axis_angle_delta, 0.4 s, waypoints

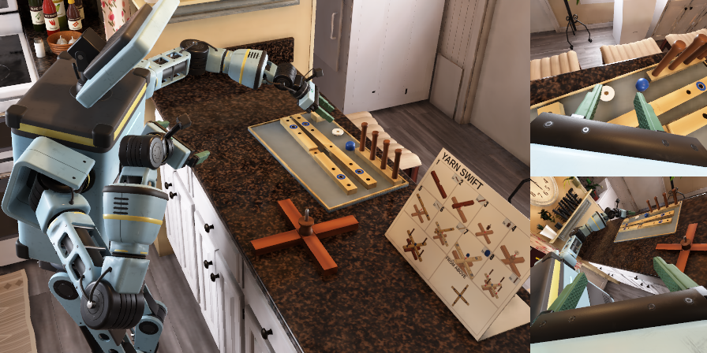R 281 -115 410, 18 90 -40, 86 -35 -39, 110. L 598 597 107, 75 8 -65, 5 -100 -7, 54. Base. Camera 635 -1348 1209, -11 81 -58, 99 14 1

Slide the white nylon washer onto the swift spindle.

right position: 0.0 0.0 0.0; rotation: -0.45 0.37 -0.81 0.2
left position: 0.0 2.0 -0.3; rotation: -0.41 0.14 0.90 7.8
base: 0.0 0.0 0.0
